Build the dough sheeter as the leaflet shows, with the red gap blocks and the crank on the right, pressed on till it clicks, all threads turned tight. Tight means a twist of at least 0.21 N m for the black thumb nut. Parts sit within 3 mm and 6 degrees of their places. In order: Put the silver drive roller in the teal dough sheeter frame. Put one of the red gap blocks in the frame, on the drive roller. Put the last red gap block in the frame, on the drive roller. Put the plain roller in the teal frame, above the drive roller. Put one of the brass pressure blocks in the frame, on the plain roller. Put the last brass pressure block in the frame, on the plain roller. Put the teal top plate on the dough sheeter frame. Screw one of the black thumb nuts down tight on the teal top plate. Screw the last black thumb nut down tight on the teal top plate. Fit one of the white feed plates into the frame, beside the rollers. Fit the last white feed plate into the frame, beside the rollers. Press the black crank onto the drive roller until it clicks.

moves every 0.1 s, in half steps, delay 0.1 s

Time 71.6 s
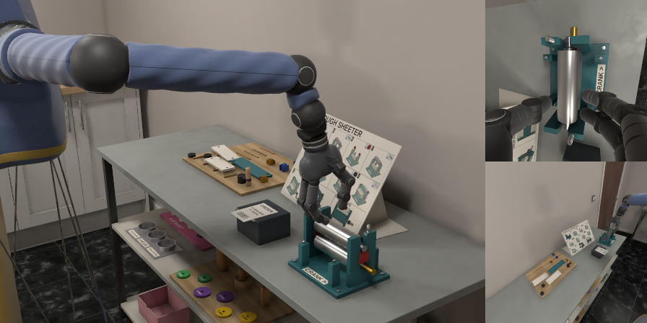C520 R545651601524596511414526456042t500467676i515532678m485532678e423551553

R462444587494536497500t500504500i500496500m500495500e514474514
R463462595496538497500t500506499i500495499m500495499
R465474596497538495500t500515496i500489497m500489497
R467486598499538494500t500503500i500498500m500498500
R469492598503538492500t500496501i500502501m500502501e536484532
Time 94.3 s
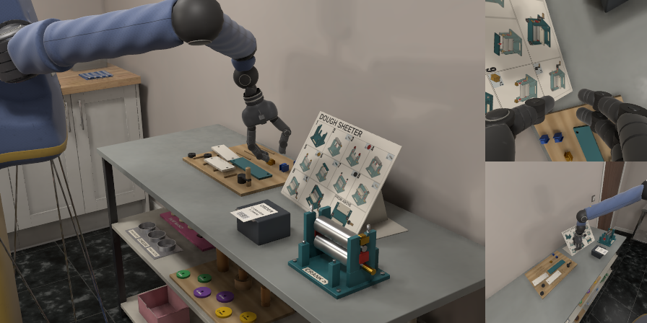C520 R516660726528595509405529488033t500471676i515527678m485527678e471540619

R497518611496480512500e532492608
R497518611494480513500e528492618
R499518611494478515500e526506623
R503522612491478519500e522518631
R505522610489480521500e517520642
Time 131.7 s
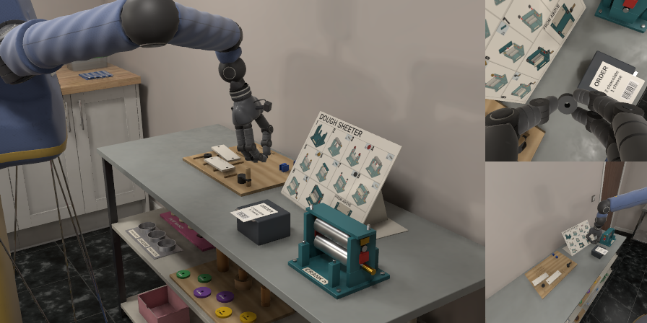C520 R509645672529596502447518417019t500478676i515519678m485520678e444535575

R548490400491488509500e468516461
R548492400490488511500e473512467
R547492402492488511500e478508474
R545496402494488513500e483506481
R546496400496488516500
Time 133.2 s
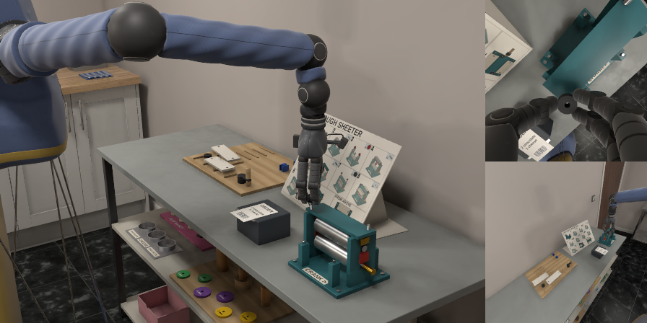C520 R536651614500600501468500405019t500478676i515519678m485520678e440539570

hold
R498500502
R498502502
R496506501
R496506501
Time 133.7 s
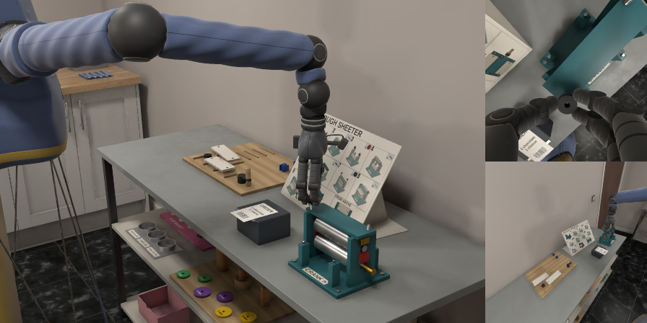C520 R536653614500600500468500405019t500478676i515519678m485520678e440540570

R498506502
R498506502
R498506502
R498506502
hold
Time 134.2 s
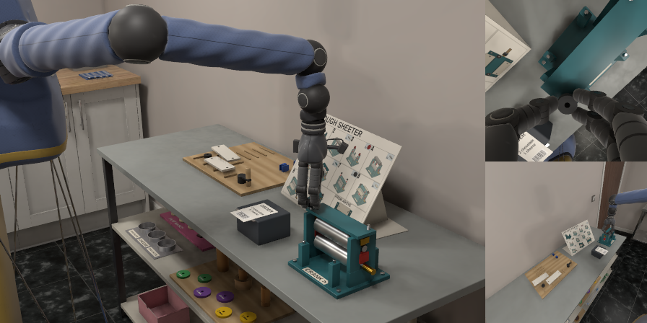C520 R537655614500600500468500405019t500478676i515519678m485520678e441541570

R496500501
R498496502
hold
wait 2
R498496502498538498500t500510496i500492497
R498496502498580500500t500511496m500491497
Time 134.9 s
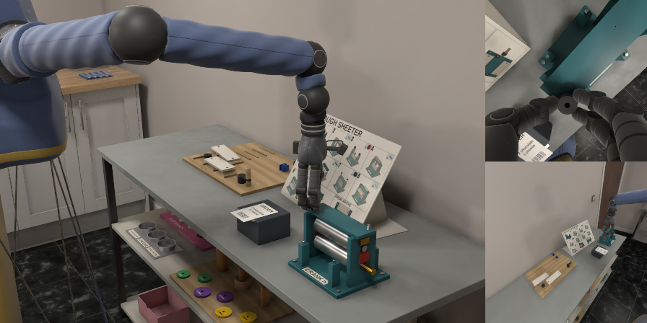C520 R537656614500600500458500409019t500478676i515519677m485520678e441542570

R498496502500596500500e506514503
R498498502500596500500
R498496502500598498500
R498496502500598500500e504516501
R498498502500598500500
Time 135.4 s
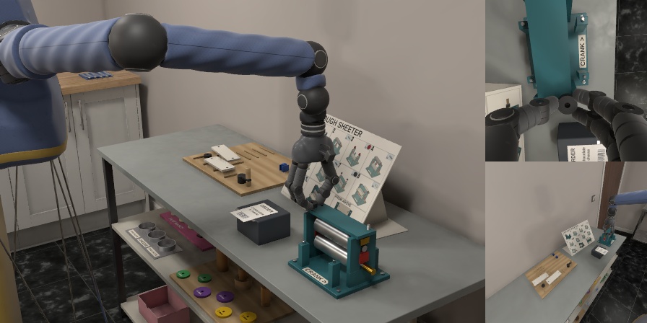C520 R537656613500600500403500476019t500478676i515519677m485520678e441545569

R497498504500598500500
R497496504500598500500e506514503
R497498504500598500500
R497498504500596500500
R497496504500596500500e502512500
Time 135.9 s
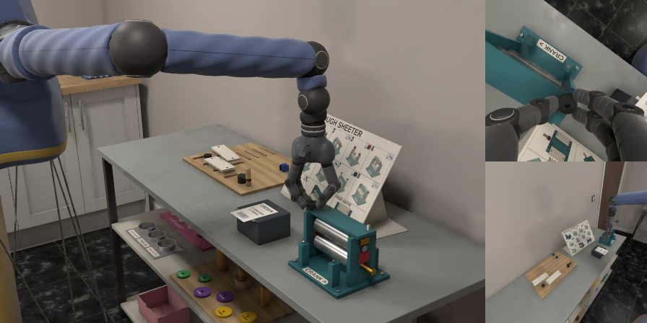C520 R536656613500600500421500561019t500478676i515519677m485519678e441549568

R497498504500598500500
R499498504500598500500
R499498504500598500500e502512500
R499498504500596498500
R499498504500596500500
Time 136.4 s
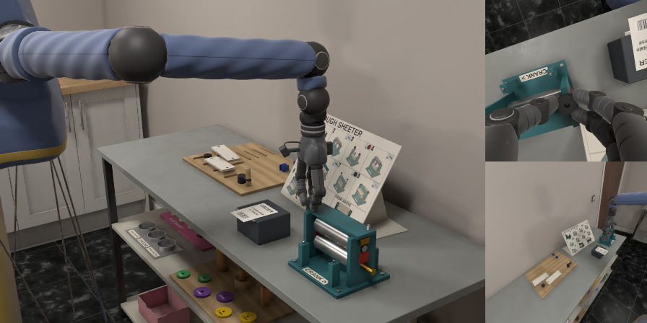C520 R536656613500600500508500600019t500478676i515519677m485519678e440551567

R499498504500598500500
R501498504500598500500e505506505
R501498504500598500500
R499496504500596500500
R499498504500596498500i500494498m500493498
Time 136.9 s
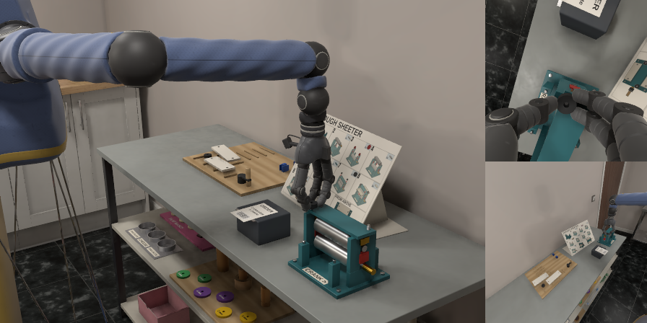C520 R536656613499600500578500563019t500477676i515518677m485518677e440554567

R500498502500598498500e502510500
R500496502500598500500
R499498504500598500500
R500498502500598500500e504510503
R500498502500598498500
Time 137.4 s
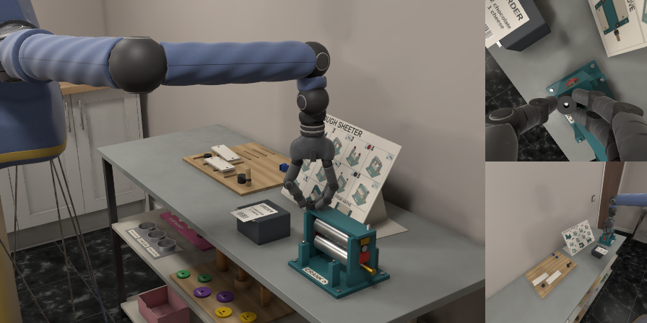C520 R536656614500600500597501477019t500477676i515518677m485518678e440556567

R500498502500580498500t500507498i500497499m500496499e505502505
R500498502500548500500t500501500i500499500m500499500
R500496502500522500500t500499500i500501500m500501500e505486507
R500494502500512500500t500498500i500503500m500503500
R498492502500490500500t500497500i500504500m500504500
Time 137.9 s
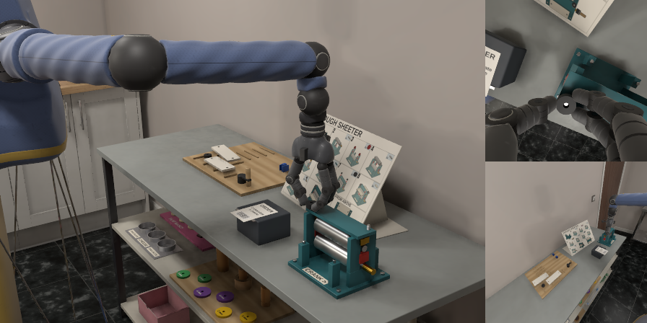C520 R536656614500600500579500439023t500474677i515519677m485520678e440554567

R498494502500450498500e503490505
R496494501500418498500t500498499
R496494501500406500500
R496496501500404500500
R498496502500404500500t500501500i500503500m500503500e509492509
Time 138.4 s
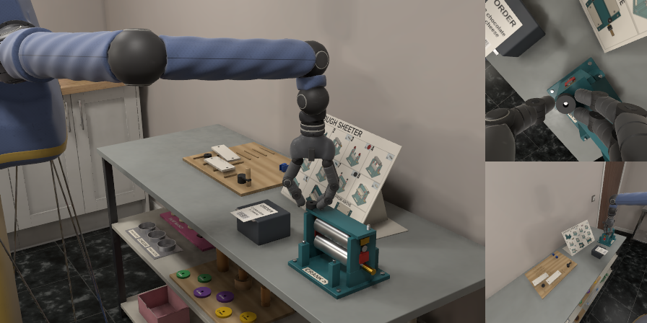C520 R536656614500600501599500512028t500472676i515522677m485523678e440552567

R498496500500406500500i500503501
R498494502500404500500i500503501
R498496502500402498500e505490507
R498496502500400498500i500501500
R498494500500400500500
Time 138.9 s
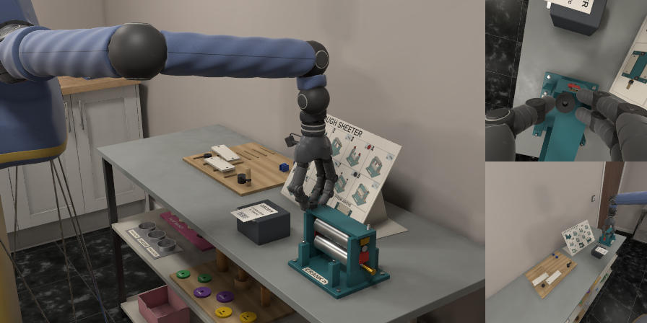C520 R536655614500600501560500580031t500472676i515525678m485526678e440548568

R498496500498402500500
R498496502498400500500e507488509
R498496502500400500500
R498494502500402500500
R498496502500400500500e503488507
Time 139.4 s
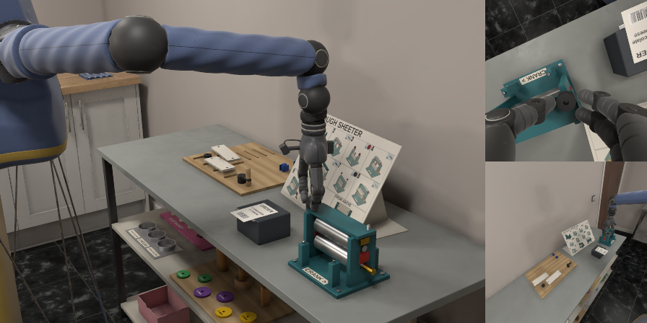C520 R537655613499600500472500596031t500473676i515525678m485526678e441546569

R498496502500400500500i500501500
R498496502500400500500
R498496502500402500500e507490509
R498496502500406498500
R495494503500408498500
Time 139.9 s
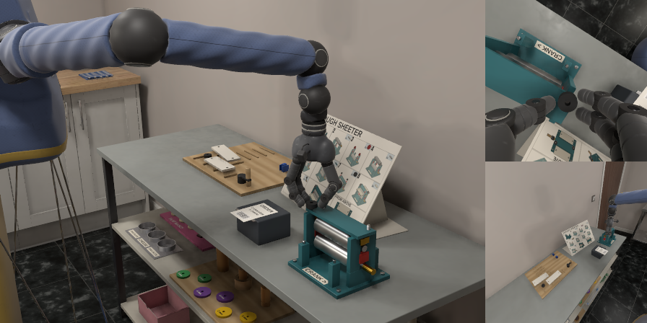C520 R537655613500600500407500537031t500473676i515526678m485526678e441542570

R496496501500406500500
R497496504500404500500
R497496504500402500500
R498496502500400500500
R496496501500400500500e505488509
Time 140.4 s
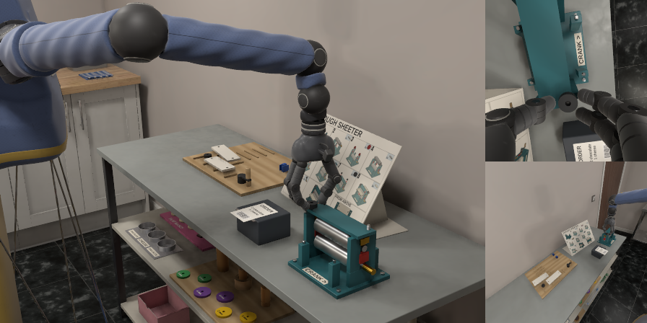C520 R537655614500600500418500442031t500473676i515526678m485526678e441540571

R496496501500402500500
R497494504500400498500
R498496502500400498500e506484511
R496498499500400500500
R498498502500400500500
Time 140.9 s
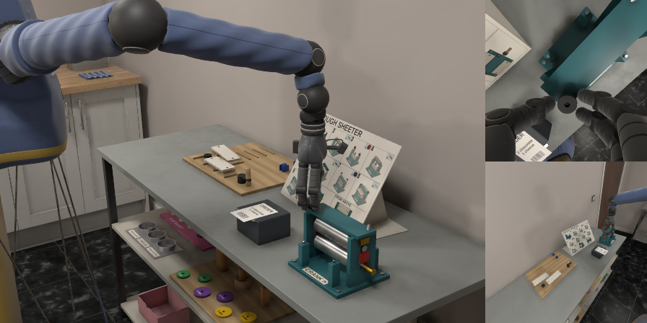C520 R537655614500600500497500400031t500473676i515526678m485526678e441534572

R496498501500412500500t500504500i500495500m500495500
R496498501500452500500
R496496501500490500500
Rt500499500i500495500m500495500
Ri500495500m500499500
